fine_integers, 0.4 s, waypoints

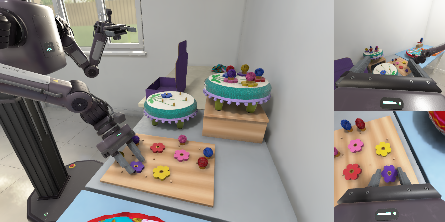R 497 -440 26, 54 -35 -77, -54 -84 -1, 46. L 445 91 402, 56 -83 -7, -83 -55 -12, 110. Base. Camera 564 -860 414, 8 89 -44, 99 -10 -2
49693,-44021,2637,26719,-7945,9722,4648,44528,9110,40194,16737,-10195,16574,11000,0,0,0

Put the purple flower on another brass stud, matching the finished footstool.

50351,-42818,5592,26824,-7740,9795,4461,44525,9071,40209,16743,-10181,16561,11000,6,0,3
